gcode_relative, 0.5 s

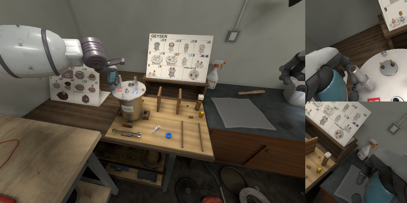R 637 -386 371, 0 1 -100, 98 19 0, 11, tips 24 36 133, 26 80 136, 9 54 93. L 735 332 226, 1 0 -100, -94 -35 0, 6, tips 20 -39 134, 31 -75 136, 9 -56 87. Base. Head 11 40. Camera 226 16 583, 76 14 -64, 19 -98 0

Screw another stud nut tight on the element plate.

T1 G91 G1 X0.0 Y0.0 Z0.0 A0.0 B0.0 C0.0 S11.2
T2 G91 G1 X0.0 Y0.0 Z0.0 A0.0 B0.0 C0.0 S0.0
T2 M100 (thumb) 2.1 -9.3 -1.8
T2 M100 (index) 0.0 9.3 -1.8
